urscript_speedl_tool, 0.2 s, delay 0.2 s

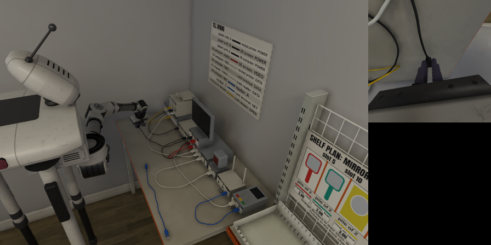R -330 995 1486, -26 91 34, -79 0 -62, 12. Base. Camera 1850, 0 55 84, 100 0 0

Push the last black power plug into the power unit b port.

speedl(in_tool([0.047, -0.086, -0.097, 0.32, 0.00, 0.68]), a=5)
rq_move(255)
set_base([0.000, 0.000, 0.00])
